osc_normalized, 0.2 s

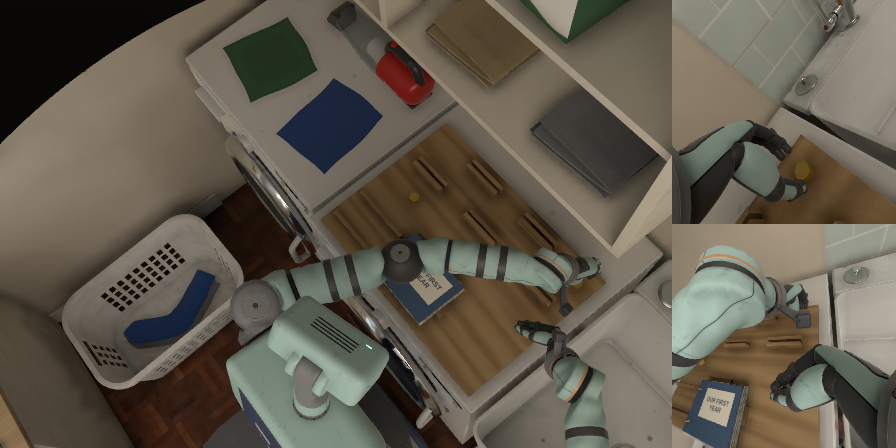R 494 -108 1010, -33 85 -41, 76 -1 -64, 0, tips 12 35 104, 18 42 105, 4 41 105. L 685 -97 908, 0 0 -100, -98 19 0, 36, tips 13 -15 105, 20 -64 105, 6 -64 105. Base. Camera 144 -268 2485, 13 36 -92, 78 -61 -13

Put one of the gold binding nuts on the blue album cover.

[0.000, 0.003, 0.000, 0.000, 0.000, 0.000, 1.00, 0.000, 0.000, 0.000, 0.000, 0.000, 0.000, 0.000, 0.000, 0.000, 0.007, -0.006, -0.005, 0.002, 0.002, 0.019, 0.09, 0.000, 0.000, 0.000, 0.000, 0.000, 0.000, 0.000, 0.000, 0.000, 0.000, 0.000, 0.000]
